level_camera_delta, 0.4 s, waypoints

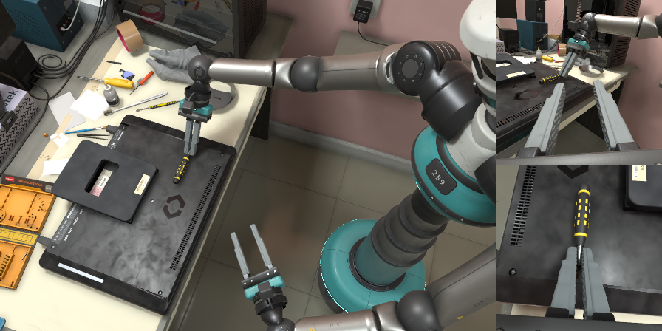R -166 1037 597, -19 81 -55, -94 0 33, 6. L -13 930 317, -33 4 94, 92 -20 34, 36. Camera 1102, -1 88 47, 100 1 0

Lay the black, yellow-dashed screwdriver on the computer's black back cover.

R500506500500500500522 L500500500500500500500
